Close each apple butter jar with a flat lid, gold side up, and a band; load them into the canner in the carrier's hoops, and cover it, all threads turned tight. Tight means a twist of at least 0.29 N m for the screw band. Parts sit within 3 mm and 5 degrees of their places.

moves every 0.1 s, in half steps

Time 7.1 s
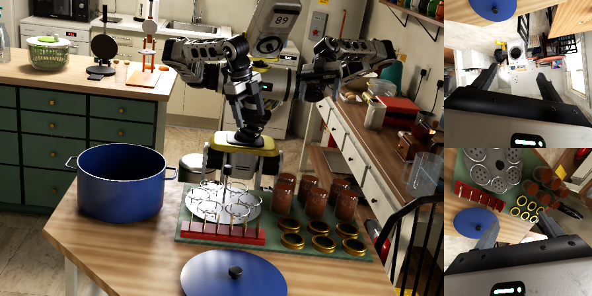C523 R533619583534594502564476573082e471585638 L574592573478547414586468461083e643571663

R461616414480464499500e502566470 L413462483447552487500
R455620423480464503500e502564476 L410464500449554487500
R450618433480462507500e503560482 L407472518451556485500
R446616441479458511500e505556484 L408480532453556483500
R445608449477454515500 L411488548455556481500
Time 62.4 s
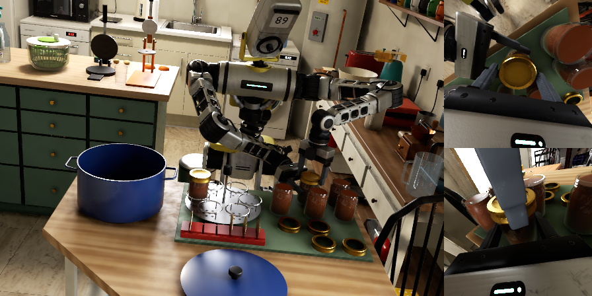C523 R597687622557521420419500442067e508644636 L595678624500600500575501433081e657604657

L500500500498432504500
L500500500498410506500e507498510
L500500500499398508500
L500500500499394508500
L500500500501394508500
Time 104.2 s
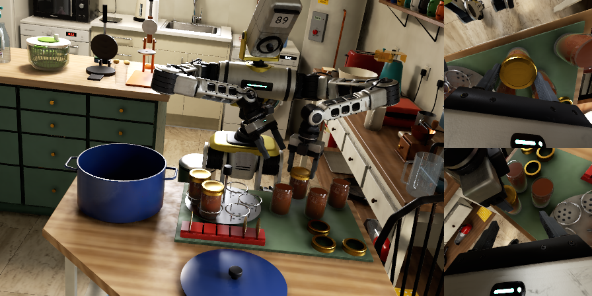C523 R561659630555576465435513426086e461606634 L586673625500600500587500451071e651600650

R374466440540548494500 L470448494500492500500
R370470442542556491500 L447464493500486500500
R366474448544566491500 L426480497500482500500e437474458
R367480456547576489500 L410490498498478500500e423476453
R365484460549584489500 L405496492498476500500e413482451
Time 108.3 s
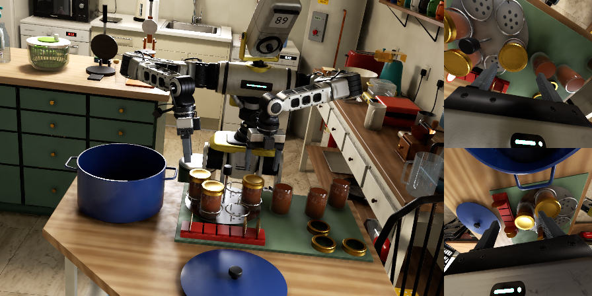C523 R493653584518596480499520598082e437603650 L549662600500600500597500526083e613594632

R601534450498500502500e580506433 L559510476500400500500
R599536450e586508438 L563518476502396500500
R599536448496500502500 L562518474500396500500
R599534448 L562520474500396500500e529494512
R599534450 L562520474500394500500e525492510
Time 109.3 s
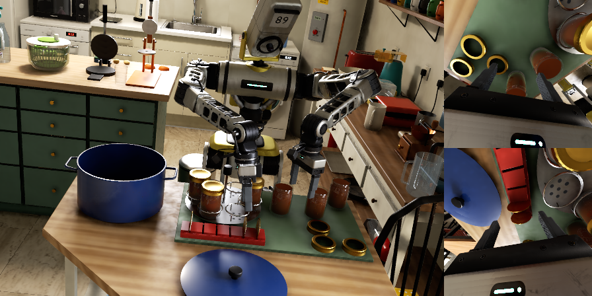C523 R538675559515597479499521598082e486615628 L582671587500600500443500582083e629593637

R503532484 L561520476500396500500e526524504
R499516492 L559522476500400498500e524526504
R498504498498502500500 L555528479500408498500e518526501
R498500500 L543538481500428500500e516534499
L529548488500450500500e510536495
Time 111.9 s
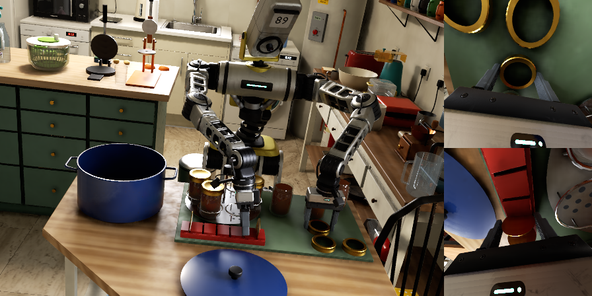C523 R538693557514597478498522598064e492626629 L598699579501600499400501501072e632612635

hold
L500500500
R500498500 L500496500
R500492500 L500490500
R500474500 L500472500
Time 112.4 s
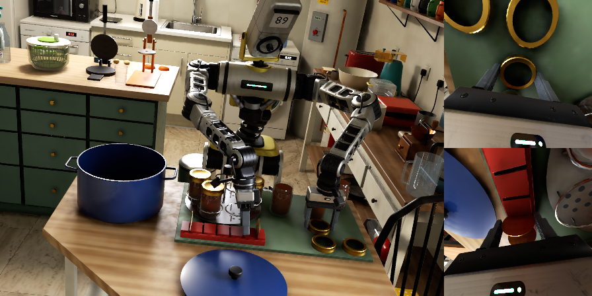C523 R538692557514597478498522598065e492626628 L598697579500600500400500501072e632612635

R502456502 L500450500
R500432504e482454499 L500424500
R502420506 L500412502
R500428506 L500422500
R500450506 L500446500
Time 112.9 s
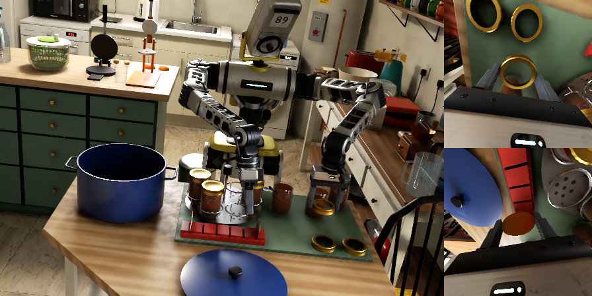C523 R538674558514596478498522597065e488616628 L598678579500600500400500501072e635602638

R500474502 L500474500
hold
R500500500 L500500500
hold
R502500502498498498500 L500498500500498500500
R515498509494490498500 L502488500500494500500
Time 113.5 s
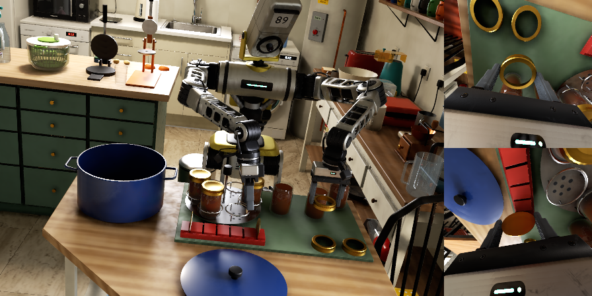C523 R539672559515596478498523597065e487614628 L598676579500600500400500500072e635601638

R533498520490476497500 L504474502500488500500
R560494534480454495500 L514466507500468500500
R581492549470438494500e470490502 L525466510500442500500e515472519
R598488560460428495500e476488504 L535478514500418500500e521478521
R602484566456426495500e486490503 L541488517500402500500e534496524
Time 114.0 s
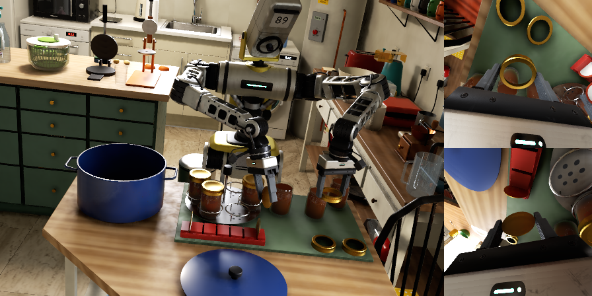C523 R555670569531589467459544580064e481612629 L603669581500600500408500461072e638596642

R604480568450426499500 L547496519500394500500
R602478568446428501500 L547496517500392502500e536504526
R603482572442432504500 L545496517500392502500e534504526
R599482572438436504500 L545496517502392500500e530502526
R597484576432438506500 L543496517502398500500e532510526
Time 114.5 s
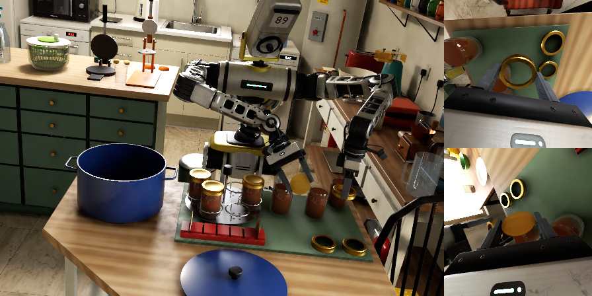C523 R583665587555569453426566511064e484609629 L615668586500600500482500402072e648597649

R595486578428442509500 L539496516500406500500e530510524
R595486580427448511500 L531498512500426500500
R591482580423452511500 L521498509502450500500
R587480581419458511500 L510498503502476500500
R583480581419464511500 L502500502500492500500
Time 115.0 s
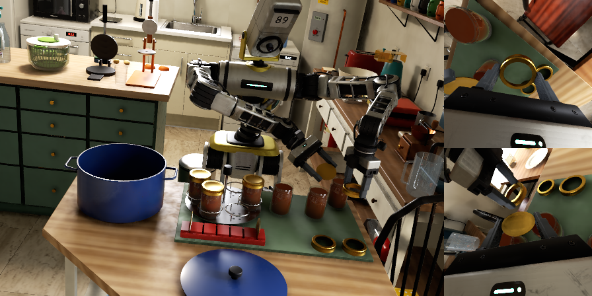C523 R607661609574540446433538437064e500614629 L622667589500600500539500408072e652598653

R577490573429472511500 L500500500
R568504560442480508500e571532520 Le500502500
R555522539462488504500e547556517
R537536520482494503500e527566514
R520534507e511552509
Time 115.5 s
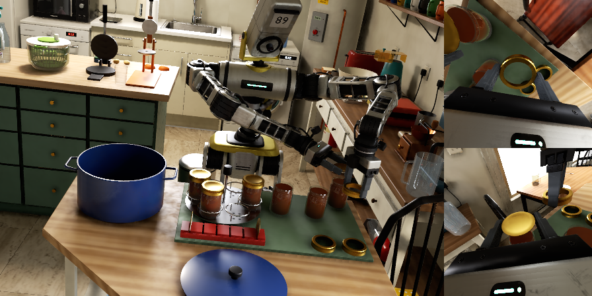C523 R624664622581521445443500418064e515625633 L623667589500600500539500408072e653598653

R510526501498498500500e502538506
R502514500
hold
hold
hold
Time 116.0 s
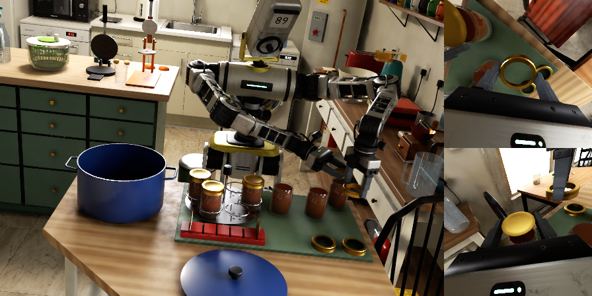C523 R625668622581520445444499417064e516630634 L622667589500600500539500408072e653598653

R500506498e500512502
R500514498e498524504
R500522500e494538506
R500528500e491546509
R498526498e491544509
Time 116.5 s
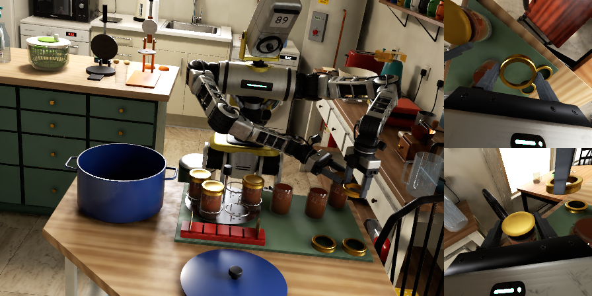C523 R625672622581520445444500417064e514637635 L622667589500600500539500408072e653598653

R498522498e493536508
R500516500
R500510500
R500506502
hold
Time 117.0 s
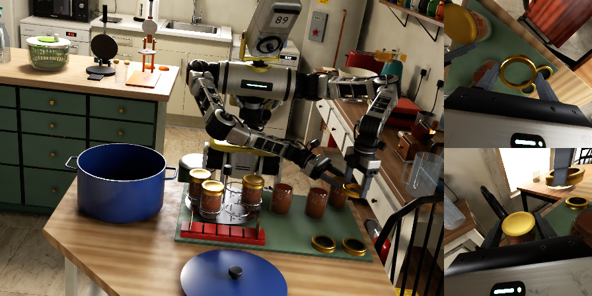C523 R625675622581520445444499417065e513642637 L622667589500600500539500408072e653598653

hold
R500502500502500502517
hold
hold
hold
R500502500 L500500504
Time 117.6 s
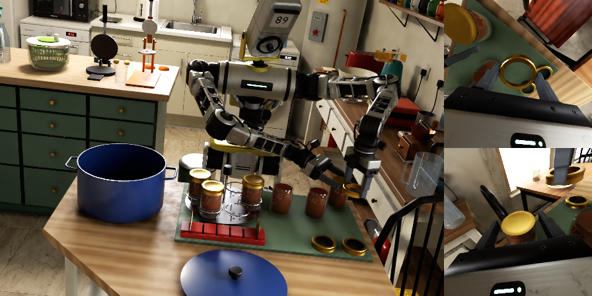C523 R624676622581521445444500417082e513642637 L622667589500600500539500408072e653598653

R500506500 L499500508
R502516500 L500500526
R502528502 L499500550
R502538502 L501500576
R502542500e497544518 L500498594
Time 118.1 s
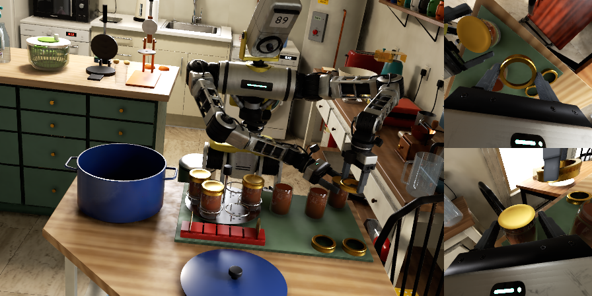C523 R625681622581521445444500417082e514645638 L622667599500600500539500408072e658598660

R500538500e493546520 L500498600e551526573
R498528500 L500498600
R500516500 L499500584
L500500560
L500500536
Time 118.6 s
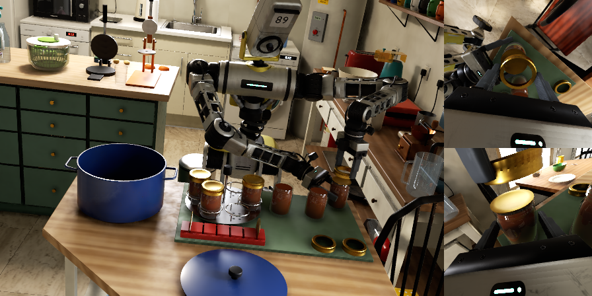C523 R625688622581521445444500417082e513652641 L622667622500600500539500408072e669605677

hold
hold
hold
L500506500
L500512500
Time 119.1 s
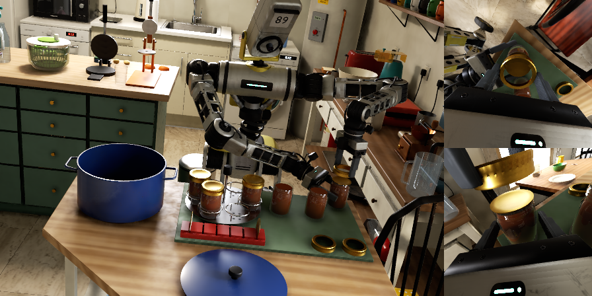C523 R625687622581521445444500417082e513652641 L622667624500600500539500408072e669605678

L500522500
L500528498
L502530498
L502526500
L500522500e502512500
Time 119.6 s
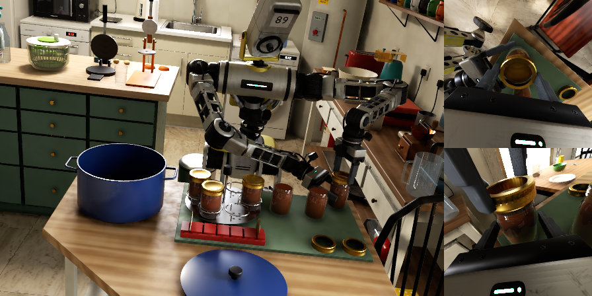C523 R625687622581521445444500417082e513652641 L623674623500600500539500408072e669607677

L500520500
L500514500
L500508500
hold
hold
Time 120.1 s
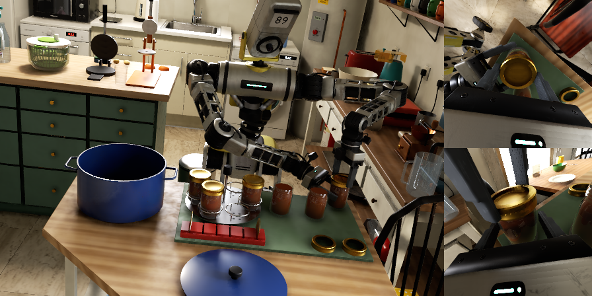C523 R625687622581521445444500417082e513652641 L622676623500600500539500408072e669608677

R502502500502500500479 L502506500498516500500
L502506500498536500500
R502500502500500500500 L502506500500564500500
L502506498500588498500
L500506498498604498500
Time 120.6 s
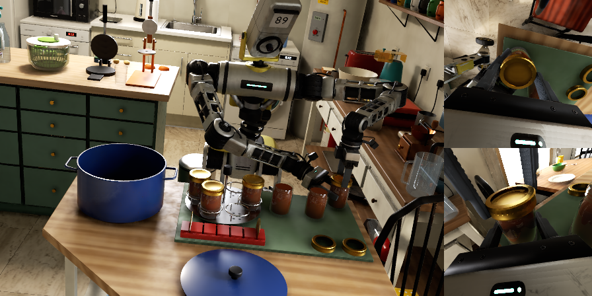C523 R625687622581521445444500417066e513652641 L622676623500600500488500401072e669609677

L500506498498610500500e500498500
L500506498500614500500
L500506498500614500500
L500506498500614500500
L500506498500614500500e500500498
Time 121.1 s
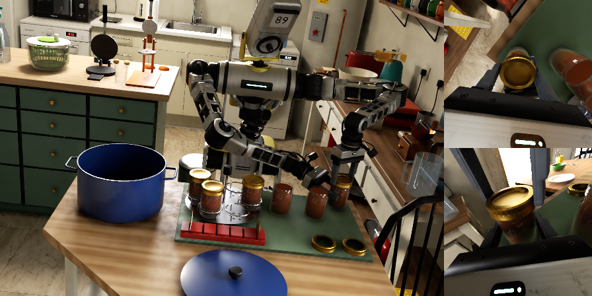C523 R625687622581521445443500418066e513652641 L622677623500600501409500459072e669609676

L500506498500614500500
L500506498500614500500
L500506500500614500500e500498500
L500506500500614500500
L500506500500614500500
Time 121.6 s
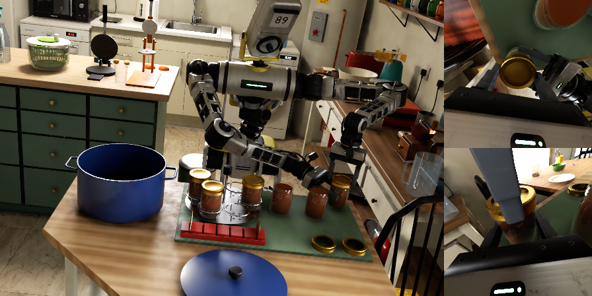C523 R625687622581521445443500418066e513652641 L622677623500600500418500557072e669609676

L500506500500614500500
L500506500500614500500e500498500
L500506500500614500500
L500506500500614500500
L500506500500614500500
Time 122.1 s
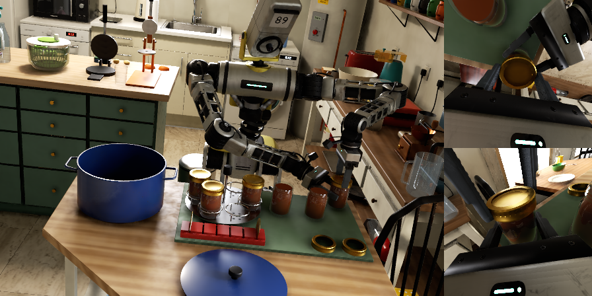C523 R625687622581521445443500418066e513652641 L622677623500600500506500600072e669609676

L500506500500614500500e500498500
L500506500500614500500
L500506500500614500500
L500506500500614500500
L500506500500616500500e500498500
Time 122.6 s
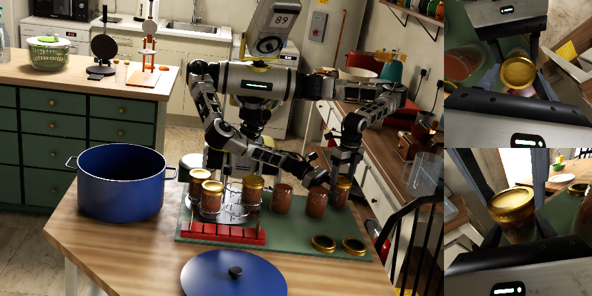C523 R625687622581521445443500418066e513652641 L622677624500600500589500546072e669610677

L502506500500614500500
L502506500500610500500
L502506500500600500500
L502506500500578500500
L500506500500552500500
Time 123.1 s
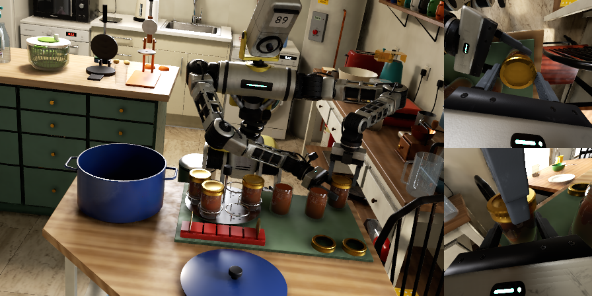C523 R625687622580521445443500418066e513652641 L622677624500600500593500464072e670610677

L500506500500526500500
L500506500500510500500
hold
hold
L500506500500500500510
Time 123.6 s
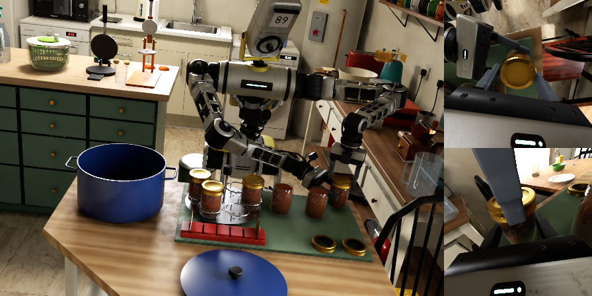C523 R625687622581521445443500418066e513652641 L622677624500600500591500458072e670610677

L500506500500496500509
L500504500500478500500
L500498500500456500500e498492498
R500500500 L500498500500430500500
L500500498500410500500
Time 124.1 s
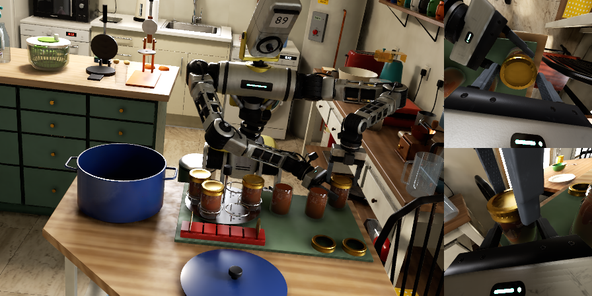C523 R625687622581521445444500417066e513652641 L622678624500600500600500496081e669609677

L502500500500398500500
L502500500500392500500
L500500500500392500500e500496500
L500500500500392500500
L500498500498392500500
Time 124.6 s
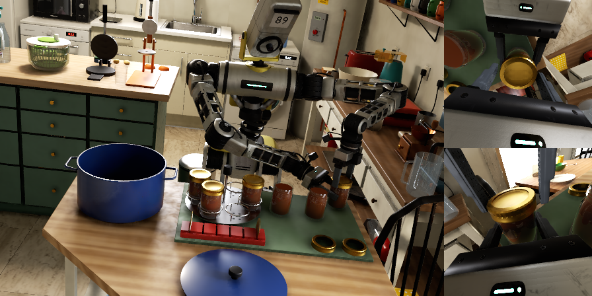C523 R625687622581521445444500417066e513652641 L622678623500600500559500581081e669610677

L500500500500390500500
L500500500500390502500e500494502
L500500500500392500500
L500500500500392500500
L498500500500392500500
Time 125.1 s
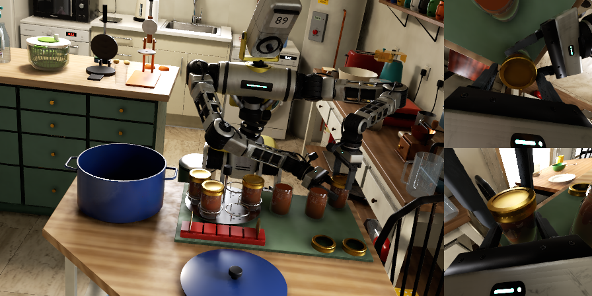C523 R625687622581521445444500417066e513652641 L622678623500600500464500593081e669609677

L500500500500396500500
L500500500500406500500
L500500500500428500500e500496500
L500500500500452500500
L500500500500476500500
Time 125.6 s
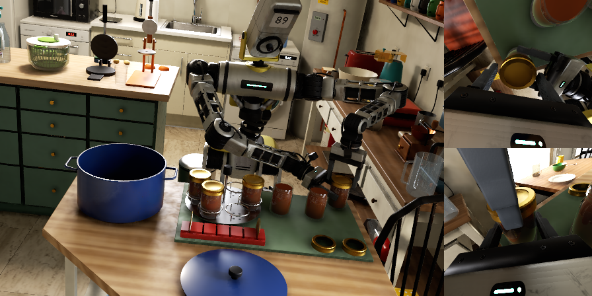C523 R625687622581521445444500417066e513652641 L622678623500600500414500552081e669609676

hold
hold
L500500500500502500482
hold
hold
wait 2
